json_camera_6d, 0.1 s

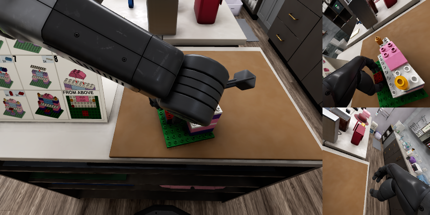R 299 -198 236, 1 60 80, 38 -74 55, 27, tips 15 25 125, 24 67 125, 6 68 126, -10 40 66, -22 39 59. L 28 13 416, 2 60 80, 29 76 -58, 37, tips 15 -20 124, 24 -71 125, 7 -73 125, -10 -42 57, -22 -41 52. Base. Head 2 42. Camera 386, -1 -60 -80
{"right": {"position": [0.299, -0.198, 0.236], "rotation": [-0.926, -0.297, 0.233, 0.377, -0.743, 0.553], "gripper": 0.027, "thumb": [0.015, 0.025, 0.125], "index": [0.024, 0.067, 0.125], "middle": [0.006, 0.068, 0.126], "ring": [-0.010, 0.040, 0.066], "little": [-0.022, 0.039, 0.059]}, "left": {"position": [0.028, 0.013, 0.416], "rotation": [0.957, -0.242, 0.160, 0.290, 0.764, -0.576], "gripper": 0.037, "thumb": [0.015, -0.020, 0.124], "index": [0.024, -0.071, 0.125], "middle": [0.007, -0.073, 0.125], "ring": [-0.010, -0.042, 0.057], "little": [-0.022, -0.041, 0.052]}, "base": [0.000, 0.000, 0.000], "head": [0.034, 0.734]}

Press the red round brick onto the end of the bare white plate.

{"right": {"position": [0.299, -0.198, 0.237], "rotation": [-0.926, -0.297, 0.233, 0.377, -0.743, 0.552], "gripper": 0.028, "thumb": [0.016, 0.025, 0.125], "index": [0.024, 0.067, 0.125], "middle": [0.006, 0.068, 0.126], "ring": [-0.010, 0.040, 0.066], "little": [-0.021, 0.039, 0.059]}, "left": {"position": [0.027, 0.006, 0.408], "rotation": [0.957, -0.242, 0.160, 0.290, 0.765, -0.576], "gripper": 0.038, "thumb": [0.015, -0.022, 0.124], "index": [0.024, -0.071, 0.125], "middle": [0.006, -0.072, 0.125], "ring": [-0.010, -0.041, 0.064], "little": [-0.021, -0.039, 0.059]}, "base": [0.000, 0.000, 0.000], "head": [0.035, 0.734]}
